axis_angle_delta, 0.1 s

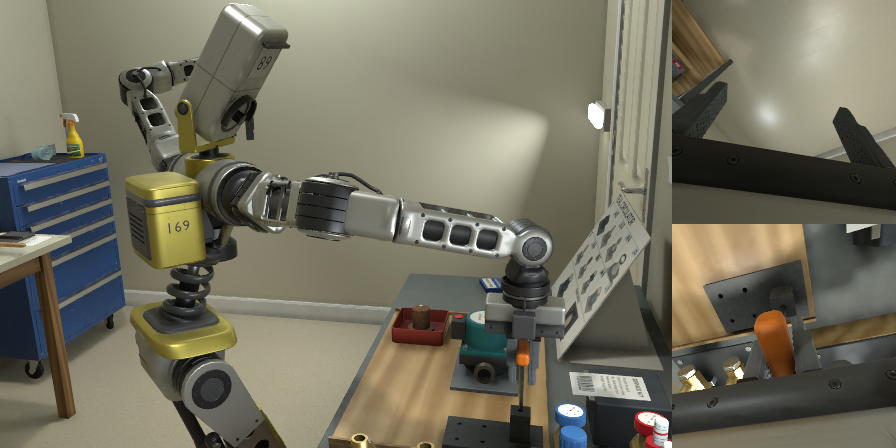R 251 -669 134, 0 0 -100, 66 -75 0, 17. L 311 448 404, 0 0 -100, 0 100 0, 110. Base. Camera -445 -1285 615, 51 82 -25, 85 -53 -4

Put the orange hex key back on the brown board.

right position: 0.0 0.1 -1.6; rotation: 0.30 -0.94 -0.16 0.1; gripper: 0.0
left position: 0.0 0.0 0.0
base: 0.0 0.0 0.0
